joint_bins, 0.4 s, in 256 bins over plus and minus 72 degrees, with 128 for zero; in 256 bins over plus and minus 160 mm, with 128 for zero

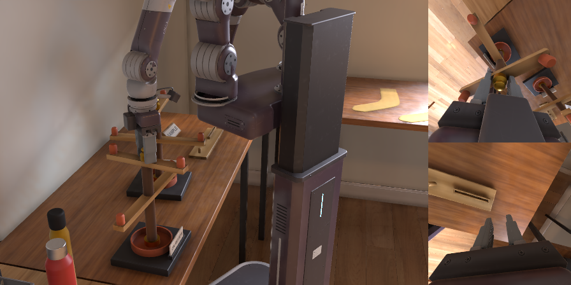R joints 6 35 52 70 0 22 116, 448 -231 103, 0 0 -100, 85 -52 1, 30. L joints 100 3 30 117 0 30 -26, 9 474 293, 0 0 -100, 96 -28 0, 38. Torso joints 777. Base. Camera -903 1137 856, 64 -63 -43, -70 -71 -1

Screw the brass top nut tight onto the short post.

128 128 128 128 128 128 128 81 128 128 128 127 128 128 216 102 128 128 128 128
